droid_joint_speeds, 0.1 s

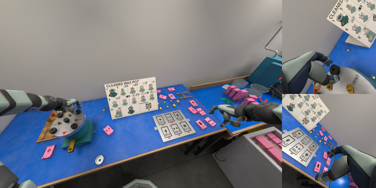R joints 171 77 27 119 65 -3 -61, 443 -365 1077, 0 -1 -100, 98 17 0, 65, tips 13 1 105, 20 78 106, 6 78 106, -8 34 56. L joints 159 35 -24 110 0 -2 -35, 479 446 1015, 1 1 -100, -99 -14 -1, 39, tips 13 -13 105, 20 -65 105, 5 -65 105, -9 -34 55. Torso joints 760. Base. Camera 137 5 1500, 74 6 -67, 8 -100 0

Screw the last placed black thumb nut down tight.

[0.01, 0.02, -0.01, -0.01, 0.01, 0.00, -0.02, 0.20, 0.000, 0.000, 0.000, 0.000, 0.000, 0.000, 0.000, 0.000, 0.000, 0.000, 0.000, 0.000, -0.06, 0.02, 0.02, 0.01, -0.02, 0.07, -0.01, 0.51, 0.000, 0.000, 0.000, 0.000, 0.000, 0.000, 0.000, 0.000, 0.000, 0.000, 0.000, 0.000, 0.000, 0.000, 0.000, 0.00]
